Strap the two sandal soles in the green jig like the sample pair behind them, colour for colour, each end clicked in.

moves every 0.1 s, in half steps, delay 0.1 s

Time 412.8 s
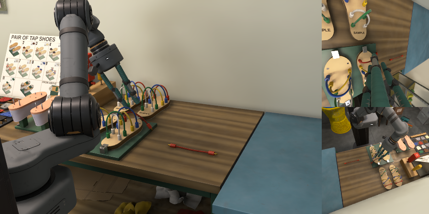C523 R469625559545589487585462536036e440542512

R536536486482446509500
R524534490487458505500
R513522495492474501500
R506510499496488502500
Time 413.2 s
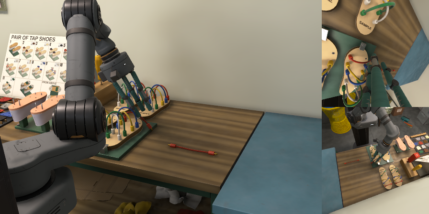C523 R476632556543590493565474571036e446542506

R502502501499498502500
hold
hold
hold
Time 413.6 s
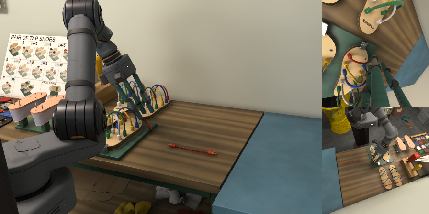C523 R477633556543590494562476575036e446542506

R501480498501502506500
R503462495504506515500
R510468490507512529500
R515486489510516538500
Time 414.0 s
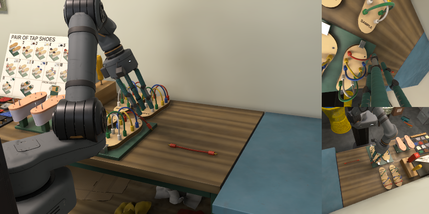C523 R477628555536593494566479572036e448540504

R516510491508514535500
R508526496506510526500
R500522500503506514500
R500508500
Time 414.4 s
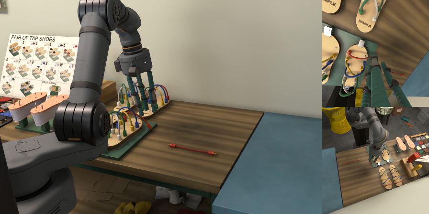C523 R480631553513599497576492565036e458539500

hold
hold
hold
R503516500499498502496
R503532500499498502491
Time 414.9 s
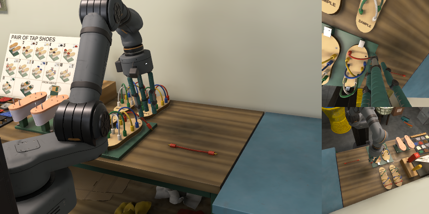C523 R480631553513599497576492565036e459540500

R506542499
R506542499502498501494
R504536498
R503526500
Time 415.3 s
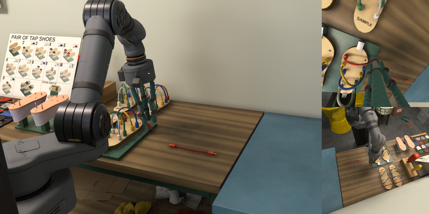C523 R481640553512599497575493566022e460543502

R500514500
hold
hold
R502498501500500500478
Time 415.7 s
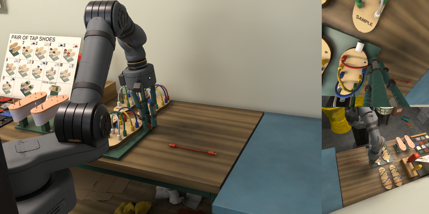C523 R481643553512599497575493566022e461544503

hold
R500500500
hold
hold
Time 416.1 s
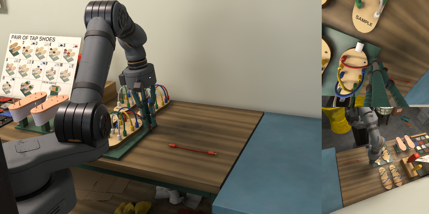C523 R481643553512599497575493566015e461544503

hold
hold
hold
hold
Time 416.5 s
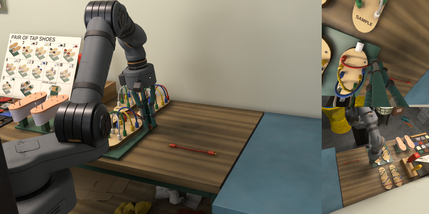C523 R481643553512599497575493566014e461544503

hold
R497488500501500506500
R496476502505500513500
R497468500509500528500
